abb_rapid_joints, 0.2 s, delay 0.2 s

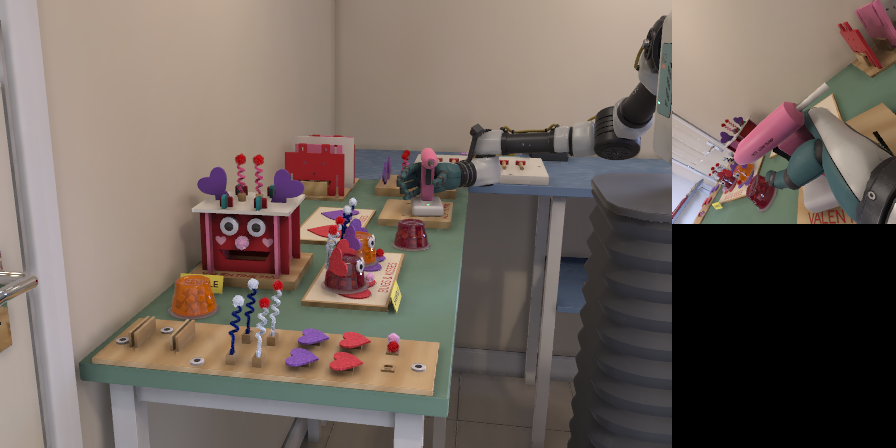R joints 6 54 73 146 -54 -10, 484 -378 100, 22 97 -7, 98 -21 3, 59, tips 16 6 124, 23 80 128, 3 81 128, -14 74 122, -31 77 112. Torso joints 360. Base. Camera 353 1205 434, 19 -95 -27, -98 -20 0
MoveAbsJ [5.5,54.3,72.9,146.0,-54.3,-9.8], vmax, fine, tool0;
g_MoveTo 58.8;
Set_thumb [15.9,6.4,124.5];
Set_index [22.7,79.7,127.8];
Set_middle [2.7,80.7,127.9];
Set_ring [-14.3,74.3,121.6];
Set_little [-31.0,77.0,111.9];
Set_torso [359.7];
Set_base [0.0,0.0,0.0];

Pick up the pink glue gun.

g_MoveTo 39.8;
Set_thumb [16.1,6.8,124.5];
Set_index [21.5,59.6,126.3];
Set_middle [4.0,60.5,126.8];
Set_ring [-11.5,47.9,111.2];
Set_little [-24.7,52.1,109.8];
